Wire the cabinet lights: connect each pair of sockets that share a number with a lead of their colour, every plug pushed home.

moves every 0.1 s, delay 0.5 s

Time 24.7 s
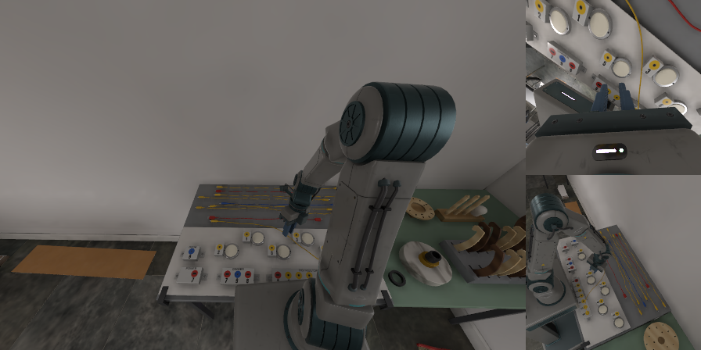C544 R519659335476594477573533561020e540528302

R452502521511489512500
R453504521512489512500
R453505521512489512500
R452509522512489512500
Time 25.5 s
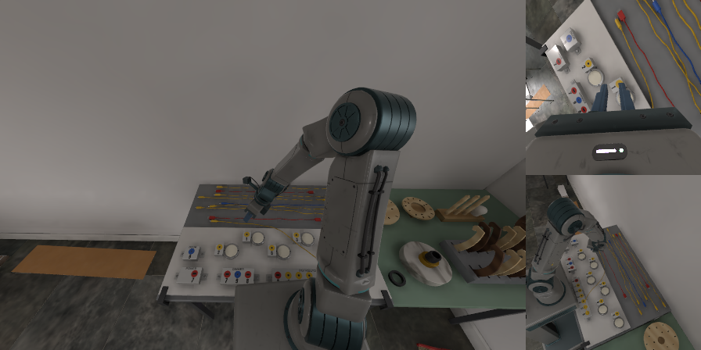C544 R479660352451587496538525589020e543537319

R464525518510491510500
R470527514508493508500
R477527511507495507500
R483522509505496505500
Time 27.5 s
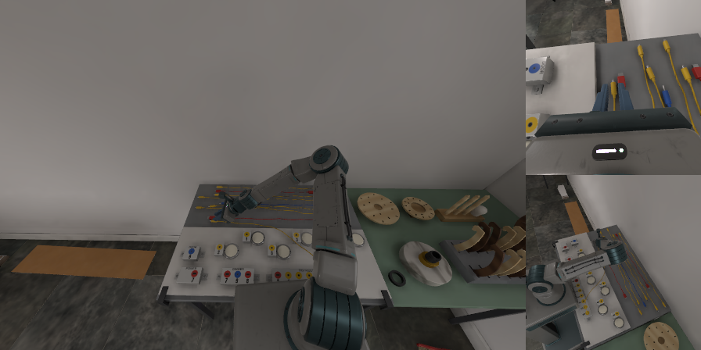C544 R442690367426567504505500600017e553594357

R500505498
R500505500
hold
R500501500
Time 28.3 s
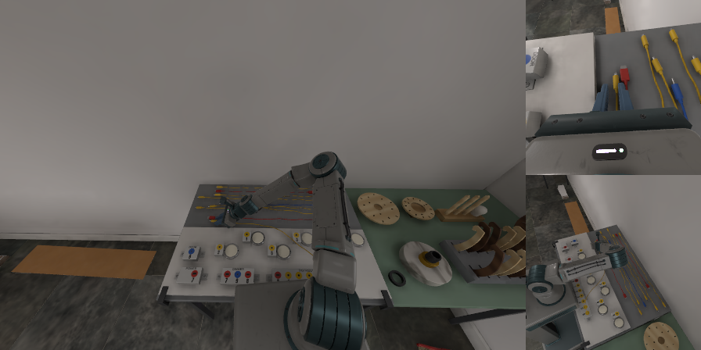C544 R442695366426567505506500600017e554598358

R500502500
hold
hold
R497501500
R494500500
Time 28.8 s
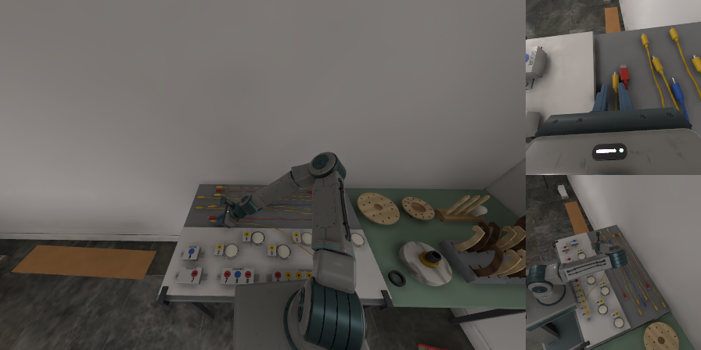C544 R442696366426567505506500600017e554598358

R492500500
R492500500
hold
hold
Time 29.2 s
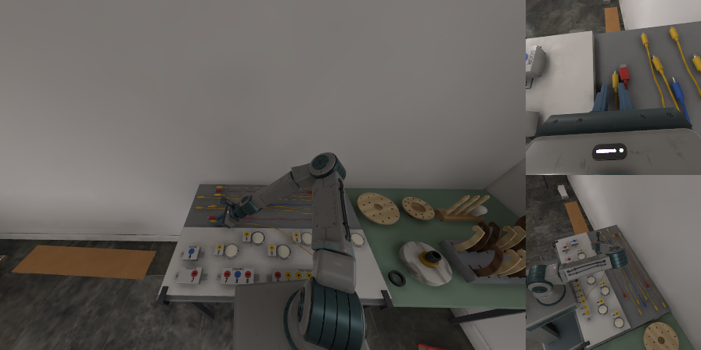C544 R442696366426567505506500600017e553599358

hold
R500500500500500500483
hold
hold
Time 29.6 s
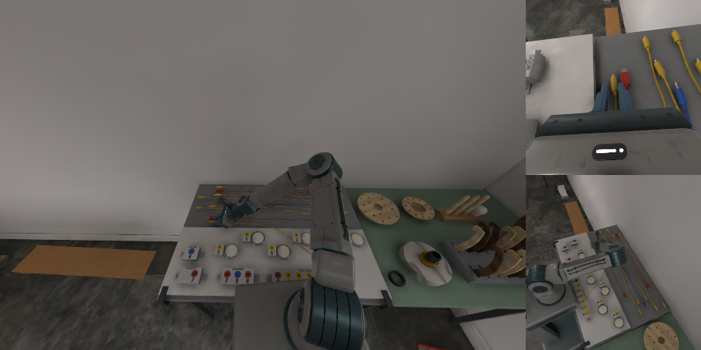C544 R439696366426567504506500600017e551599359

hold
R500497500
R500492500
R502483499499501499500
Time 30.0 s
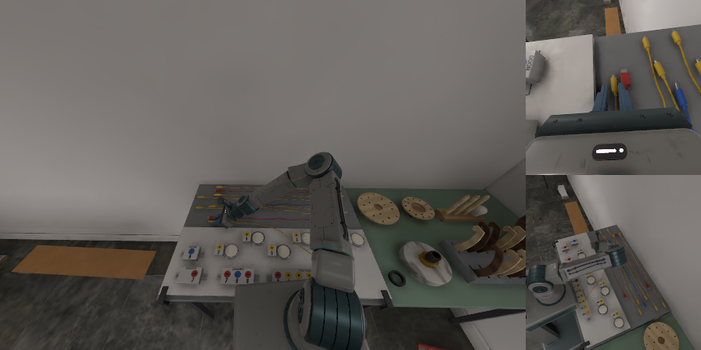C544 R439696366426567505506500600011e551599359

R505474499497502498500
R509467497495504496500
R514462496492507493500
R520460495490509490500
R525461495489510489500
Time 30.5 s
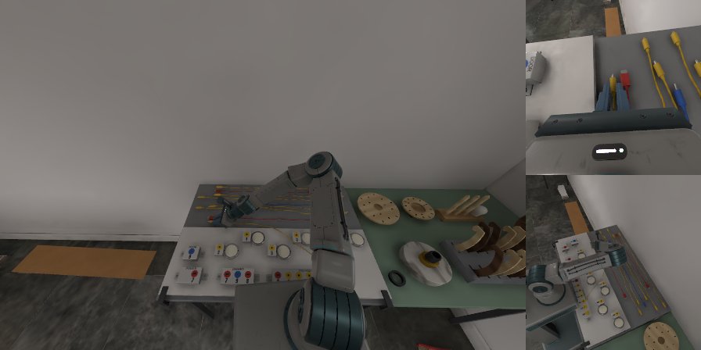C544 R439694366426567505506500600011e551595358

R529467493488510489500
R534473493488511489500
R538478493488511489500e472452453
R540480492488511488500e474461456
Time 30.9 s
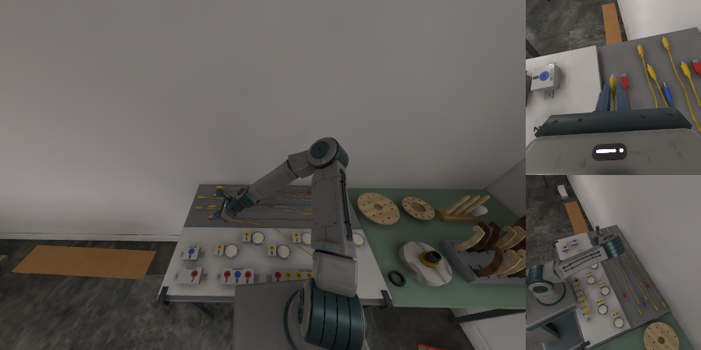C544 R444679365431573504514508599011e545570349

R541482492488511488500e481470462
R543486492488511488500e487478469
R545491492488511489500e491485476
R545495492488511489500
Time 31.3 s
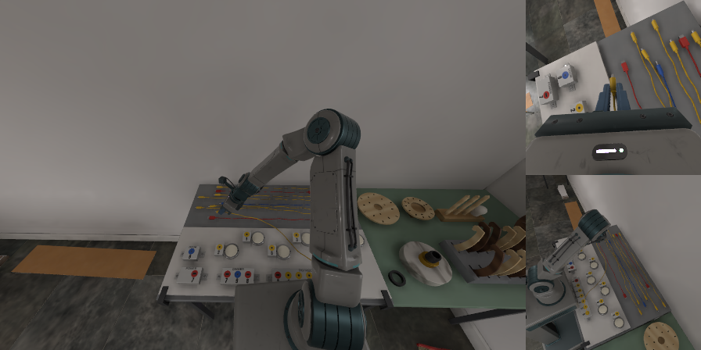C544 R457666363444583501531520593011e535545330

R546498491488511488500
R546500491488511488500
R546501491488511488500
R546502492487511489500
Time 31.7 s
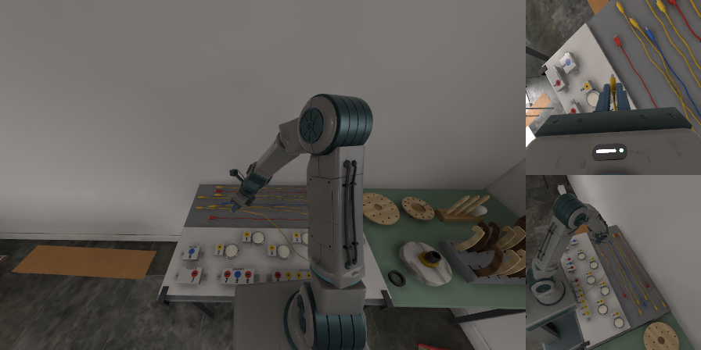C544 R474659360457590495549528582011e529535316

R546502492488511489500
R547503491488511489500
R546504490488510489500
R546504491488510488500
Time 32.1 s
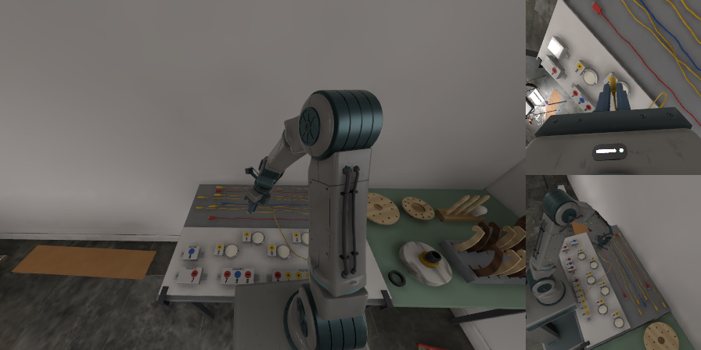C544 R492658356470594485566532568011e529533312

R546504491488511488500
R545505491488511489500
R546507490488511489500
R546509490488511489500
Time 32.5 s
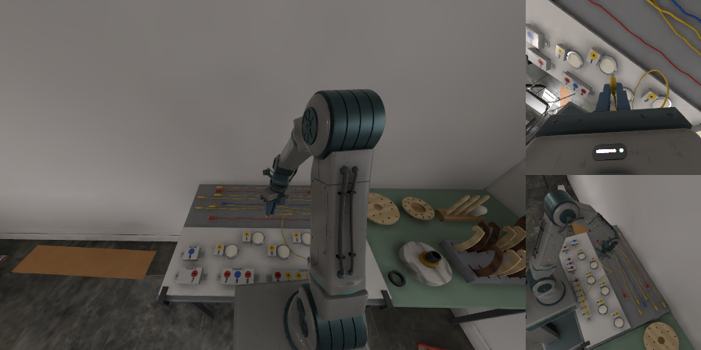C544 R512658353481594472581531550011e530534314

R546511490489511489500
R546513490489510489500
R543515491489510490500
R539517492490509490500
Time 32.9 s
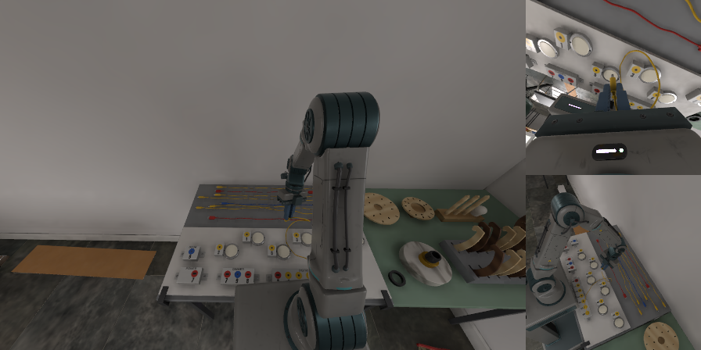C544 R530660349490590458592524532011e532537320

R534518493491508491500
R528519494493507493500
R520517496494505495500
R514513497496504496500
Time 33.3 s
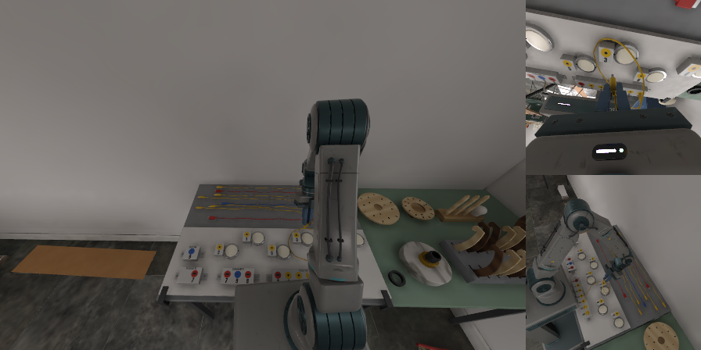C544 R550665345497583445598513514011e536545329

R508507498
R503503499
R501501500500500500500
hold
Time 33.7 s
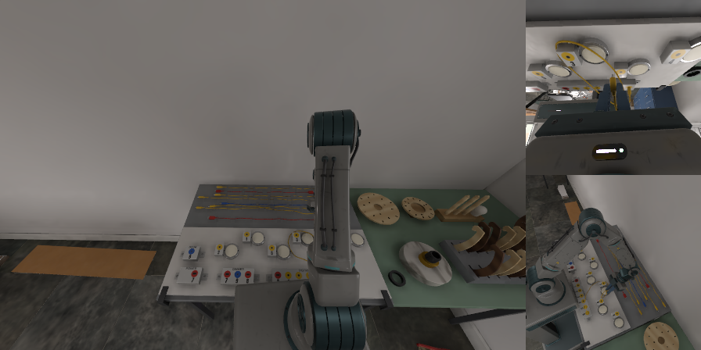C544 R563673342499576435600503501011e539554339

hold
R499501494
R499503488e496499499
R499505482
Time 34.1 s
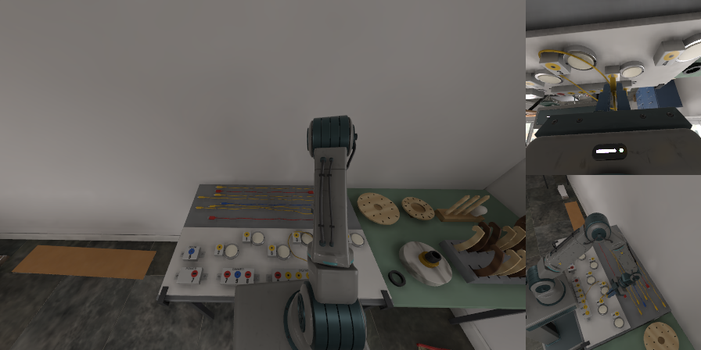C544 R566675341499575433600500499011e540557341

R499506479
R499507481
R499508486
R499508493
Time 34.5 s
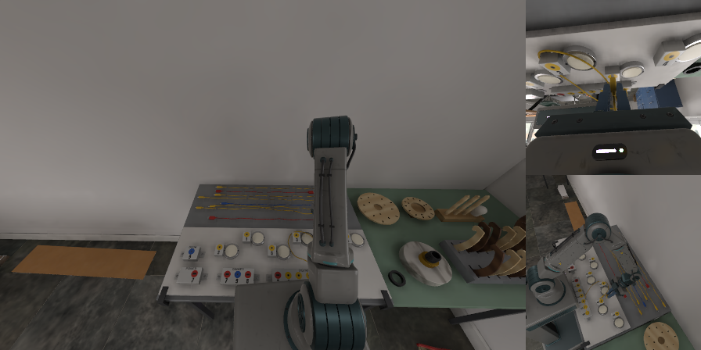C544 R566676340499574433600500499011e539556340

R500507498
R500508499
R500510499
R500512500
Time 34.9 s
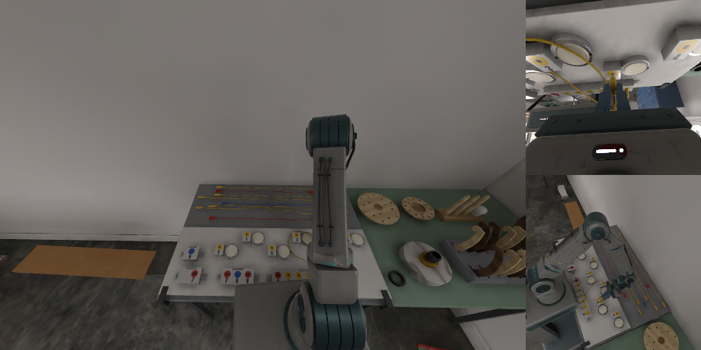C544 R566678332499575433600500499011e539556340

R500513501
R500514500
R500515500
hold
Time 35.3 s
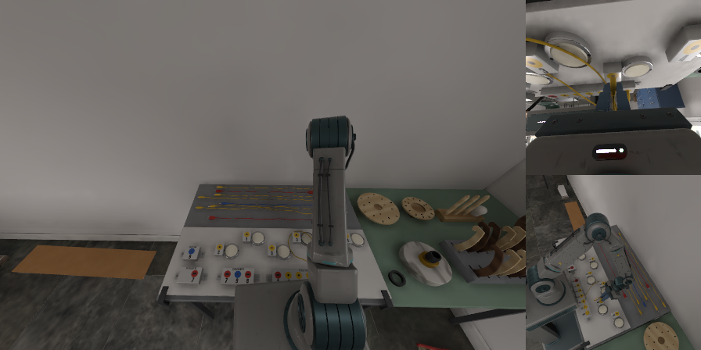C544 R566681331499574433600500499011e540558342

R499509500
hold
hold
R499503500
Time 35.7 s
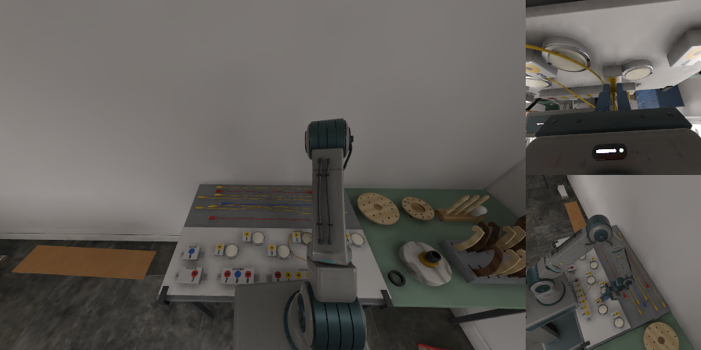C544 R566683331499573432600500499012e540560344

R499499500
hold
hold
hold
R499499500500500500510
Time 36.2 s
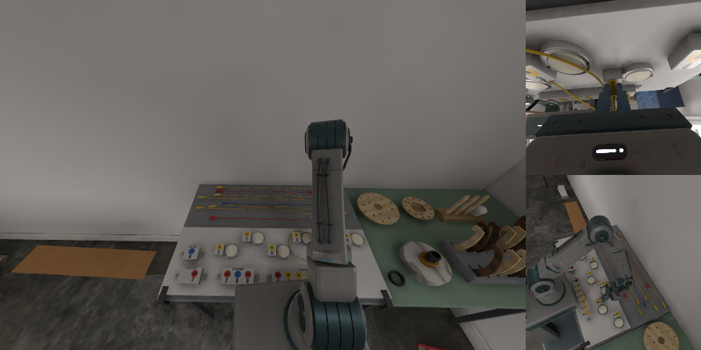C544 R566684331499573432600500499011e540560344

hold
hold
R501500501
R501497504
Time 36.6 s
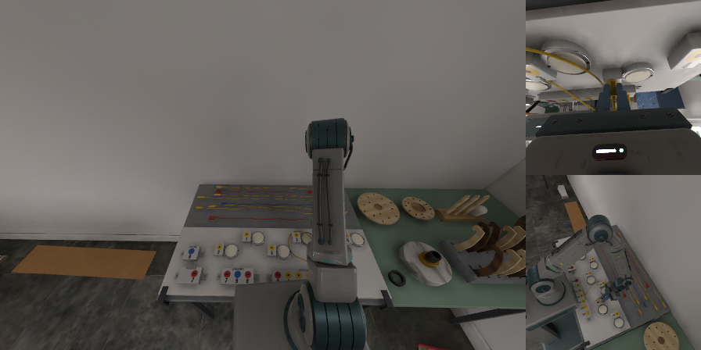C544 R566684331499574433600500499011e540559343

R500492507
R499486511500499501500
R497479515501498502500
R493474516504496504503
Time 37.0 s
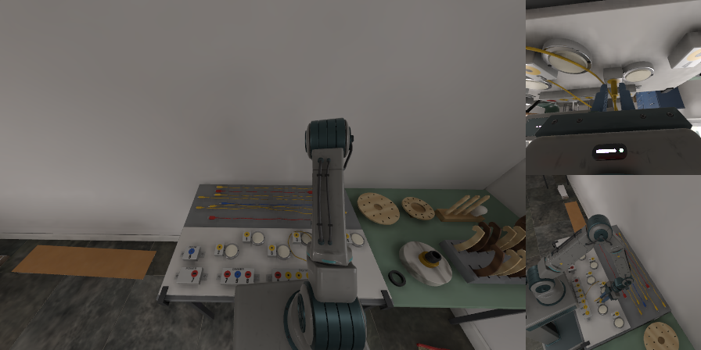C544 R565683331500575433600500499021e540559343

R488471512507494506500
R482472509509491509500
R476475509511489510500
R470480509511489511500
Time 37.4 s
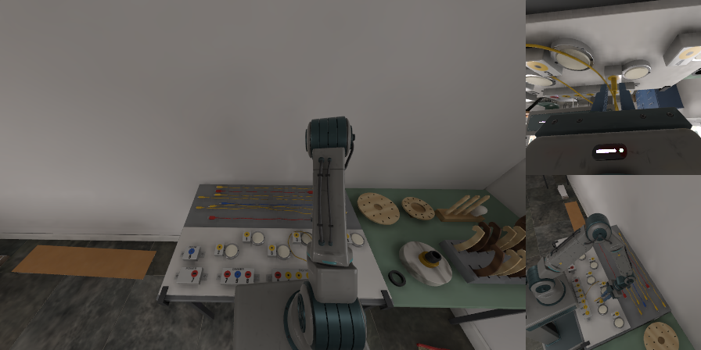C544 R565678335499575434600501500021e539556340

R463485510511489511500
R459490512511489512500
R456493513512489512500
R456494513512489511500
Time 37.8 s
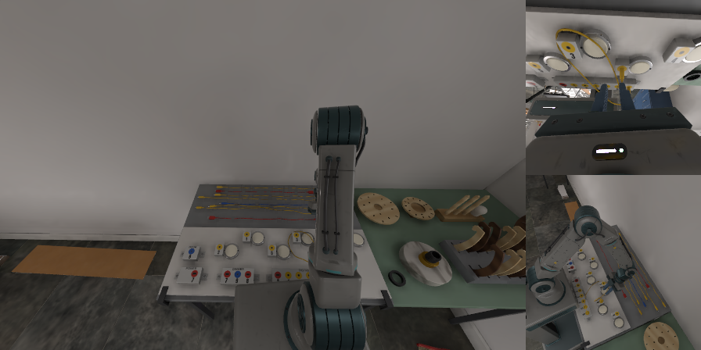C544 R558667340498582443598512513021e538544329

R455495512512488511500
R455496513511488512500
R454496513511489512500
R454497513512489512500
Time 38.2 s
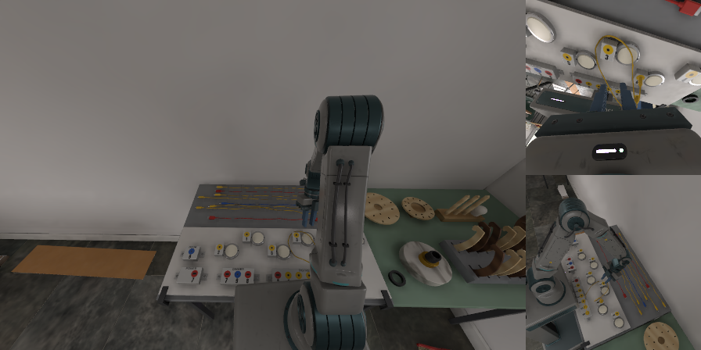C544 R541662345491590457592524531024e536537319

R453497512512489512500
R454498513512489512500
R454498514512489511500
R453499513511488511500
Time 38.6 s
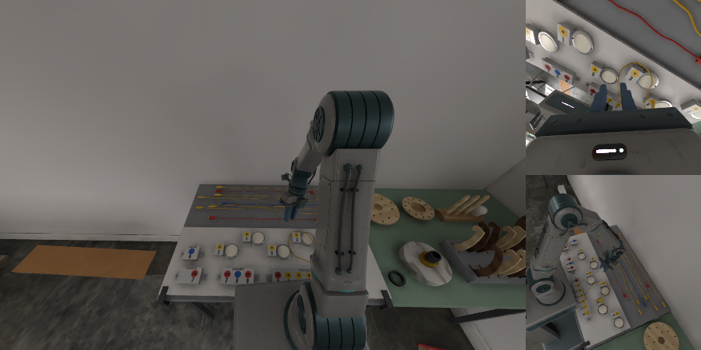C544 R522660350482594470580531551024e534534314

R453500513511488512500
R454502513512489512500
R455502513512489512500
R454502513512489512500
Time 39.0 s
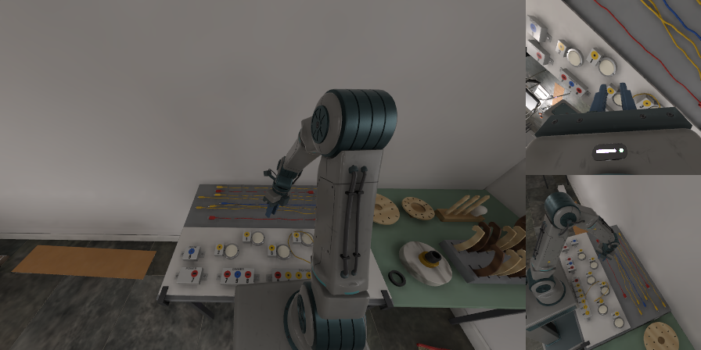C544 R503659356471594482565533568024e533533313

R454504513512489512500
R454507513512489512500
R454512513512488512500
R454516514511488512500
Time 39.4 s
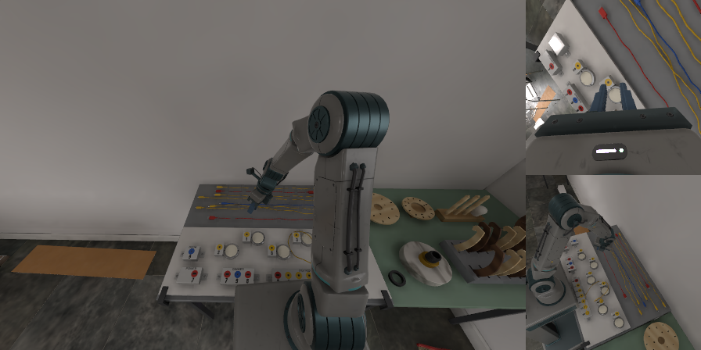C544 R483659361458590492547529583024e534536318

R455519514511489512500
R457521513511490512500
R462524512511491511500
R468527511509492509500
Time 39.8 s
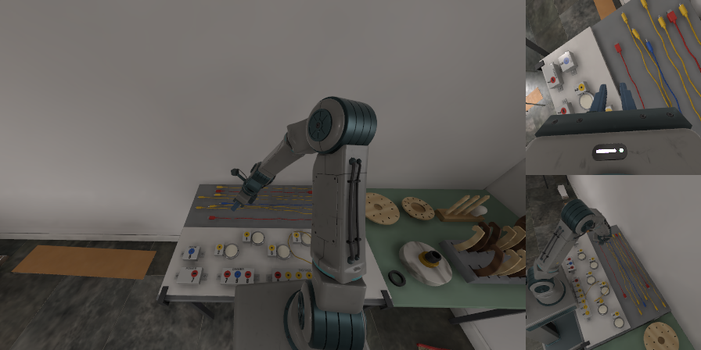C544 R464662366445583498528521594024e537544329

R474529509507493507500
R481526506506495506500
R487520504504497504500
R493511502502498503500
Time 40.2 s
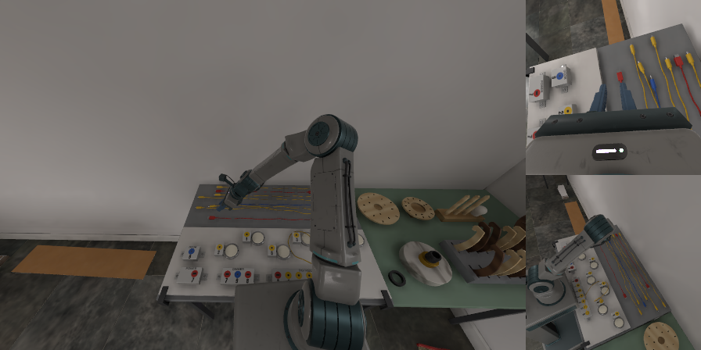C544 R446671371432573501510509599024e542564346

R497505500501499501500
R500502500
hold
hold
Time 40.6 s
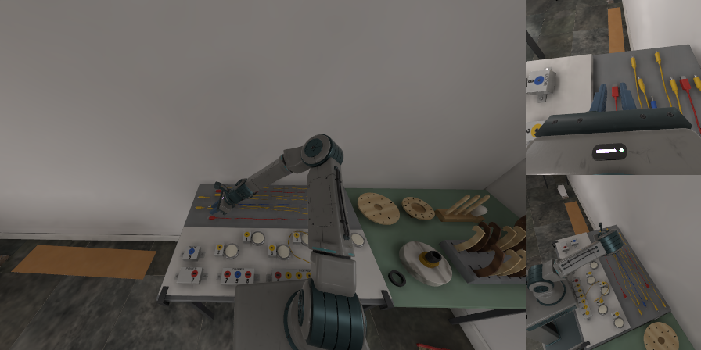C544 R437682373426568501502501600024e544582355

R500504500
R500509500
R500516499
R500520499
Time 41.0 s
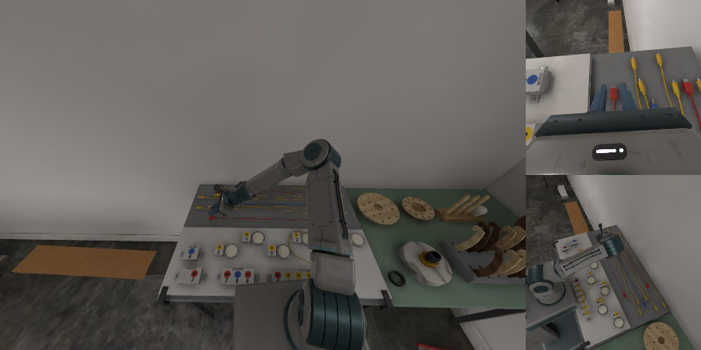C544 R436683373426567501501500600024e544584356

R500520499
R500517500
R500513500
R500510500
R500507500
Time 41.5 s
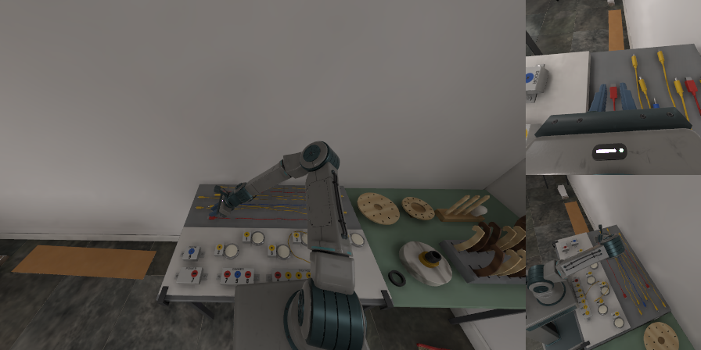C544 R436688373426567501501500600024e545590358

R500504500
hold
hold
R500500500
